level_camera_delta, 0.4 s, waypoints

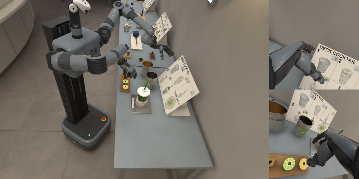R 60 823 945, 7 100 1, 93 -7 -36, 40, tips 17 8 123, 27 85 125, 6 44 75, -13 40 67. L 351 707 1105, 52 57 -63, -78 1 -63, 96, tips 17 13 122, 29 -106 123, 6 -107 125, -18 -107 121. Base. Camera 960, 8 71 70, 99 -12 0

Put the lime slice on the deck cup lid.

R469570545514518502501t500500500i500500500m500500501r500500501 L500500500t500500500i500500500m500500500r500500500 B500500500
